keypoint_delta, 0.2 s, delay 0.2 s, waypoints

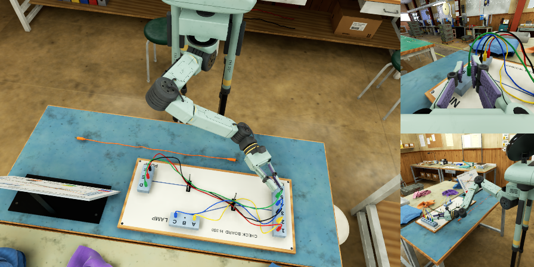R 337 976 463, 49 12 -86, -87 3 -49, 17. Base. Camera 1860, 4 82 58, 100 -5 0

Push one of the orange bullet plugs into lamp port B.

R347414531559516572576535555 B500500500
